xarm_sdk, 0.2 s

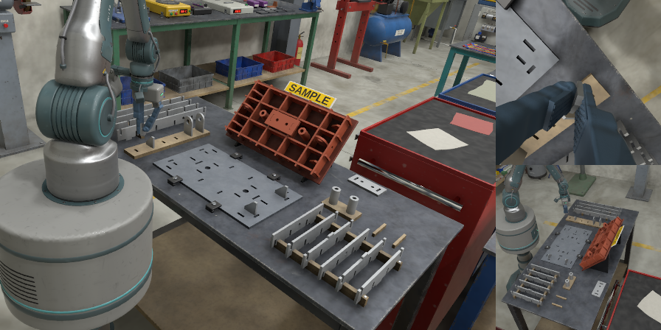R 398 144 107, 0 0 -100, -29 96 0, 5. Base. Camera -545 -656 692, 80 36 -49, 47 -88 12
arm.set_servo_cartesian([397.7, 143.7, 107.0, 179.9, 0.0, -162.8])
arm.set_gripper_position(46)
base.move(0.0, 0.0, 0.0)

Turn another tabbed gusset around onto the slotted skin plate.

arm.set_servo_cartesian([396.1, 130.5, 107.3, 180.2, 0.0, -181.6])
arm.set_gripper_position(0)
base.move(0.0, 0.2, 0.0)
